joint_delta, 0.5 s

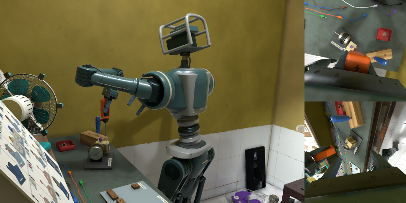R joints 102 42 -108 125 -85 32 -95, 368 12 1087, 7 71 -70, -6 -70 -71, 90. L joints 107 49 -99 124 -91 103 -39, 387 234 1112, 13 32 -94, 92 -38 0, 42. Torso joints 482. Base. Camera -700 1182 1440, 61 -77 -19, -78 -62 3

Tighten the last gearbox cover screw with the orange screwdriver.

R500501499501498499501500 L495534494456464488400490 B500500500
